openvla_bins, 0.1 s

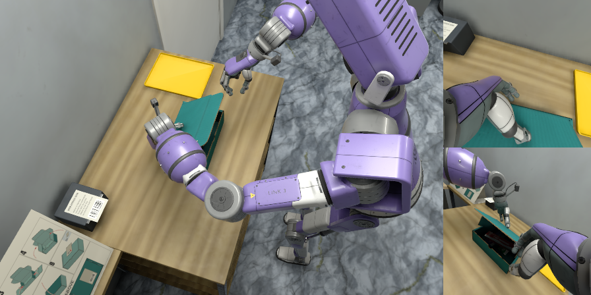R 48 -184 1145, 0 66 75, -100 2 -1, 22, tips 15 28 124, 24 65 125, 6 66 125, -10 40 66. L -172 -53 1205, 43 -17 89, 77 -44 -46, 74, tips 15 -2 124, 24 -91 125, 6 -91 125, -10 -40 66. Base. Camera 1994, -2 -47 -88

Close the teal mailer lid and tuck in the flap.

126 141 120 137 123 123 60 128 128 128 128 128 128 128 128 128 128 128 128 128 128 128 128 128 128 195 128 128 128 128 128 128 128 128 128 128 128 128 128 128 128
